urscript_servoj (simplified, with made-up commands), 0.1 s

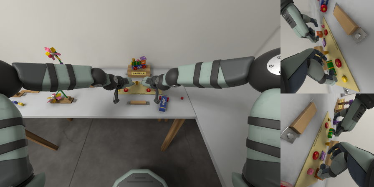R joints 134 15 40 104 22 13 -74, 595 -58 43, 52 -27 -81, 49 87 3, 23, tips 13 14 91, 14 64 92, 5 36 62, -8 34 55. L joints 131 23 45 104 26 12 -85, 598 90 39, 53 28 -80, -46 89 0, 23, tips 14 -14 91, 14 -64 91, 6 -36 62, -8 -34 55. Torso joints 540. Base. Head 0 47. Camera 134 1 473, 68 0 -73, 0 -100 0
right: servoj([2.3424, 0.2580, 0.7025, 1.8120, 0.3894, 0.2224, -1.2990])
right: rq_move(181)
right: set_thumb([0.013, 0.014, 0.091])
right: set_index([0.014, 0.064, 0.092])
right: set_middle([0.005, 0.036, 0.062])
right: set_ring([-0.008, 0.034, 0.055])
left: servoj([2.2823, 0.4017, 0.7794, 1.8209, 0.4563, 0.2171, -1.4855])
left: rq_move(182)
left: set_thumb([0.014, -0.014, 0.091])
left: set_index([0.014, -0.064, 0.091])
left: set_middle([0.006, -0.036, 0.062])
left: set_ring([-0.008, -0.034, 0.055])
set_torso([0.540])
set_base([0.000, 0.000, 0.0000])
set_head([-0.0031, 0.8167])

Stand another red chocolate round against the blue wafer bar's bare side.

right: servoj([2.3404, 0.2305, 0.6935, 1.8032, 0.3898, 0.2313, -1.3183])
right: rq_move(180)
left: servoj([2.2846, 0.3987, 0.7753, 1.8243, 0.4580, 0.2255, -1.4903])
left: set_thumb([0.013, -0.014, 0.091])
